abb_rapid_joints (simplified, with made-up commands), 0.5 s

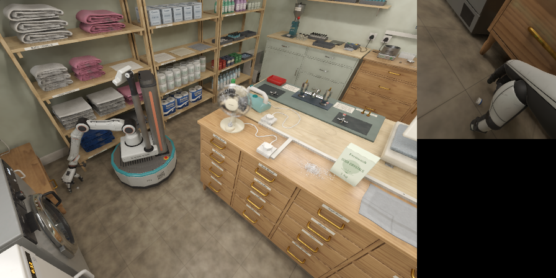R joints 7 73 81 -88 -37 55, 687 52 53, 0 0 -100, 61 79 0, 79, tips 21 -1 177, 21 136 179, 9 62 105, -14 57 94, -31 56 85. Torso joints 7. Base. Camera -112 1507 1662, -27 -69 -66, -94 35 2
MoveAbsJ [6.8,72.6,81.3,-88.5,-36.5,55.4], v10, fine, tool0;
g_MoveTo 79.1;
Set_thumb [21.4,-1.3,176.7];
Set_index [21.3,136.1,178.5];
Set_middle [8.7,62.0,105.4];
Set_ring [-14.2,56.8,93.8];
Set_little [-30.6,55.5,84.6];
Set_torso [6.6];
Set_base [0.0,0.0,0.0];

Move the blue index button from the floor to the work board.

MoveAbsJ [7.0,73.7,79.8,-89.7,-37.1,57.5], v20, fine, tool0;
g_MoveTo 47.7;
Set_thumb [21.4,20.8,175.6];
Set_index [21.3,115.4,178.3];
Set_middle [9.1,62.2,105.4];
Set_ring [-14.2,56.8,93.5];
Set_little [-30.2,55.6,84.5];
Set_base [-0.1,0.0,0.0];
